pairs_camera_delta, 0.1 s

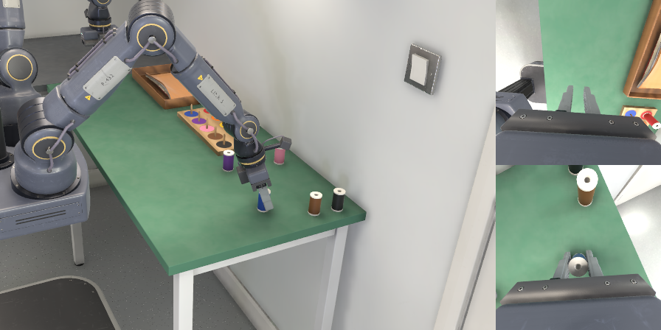R 47 89 1533, 28 81 51, 15 48 -86, 29. L -456 -313 1934, -6 88 48, 88 -18 44, 20. Base. Camera 1617, 6 -87 -48

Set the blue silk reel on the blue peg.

R: position x=+0 y=-6 z=-3 grip=-6 | L: position x=+0 y=+0 z=+0 | base forward=+0 left=+0 turn_left=+0.0
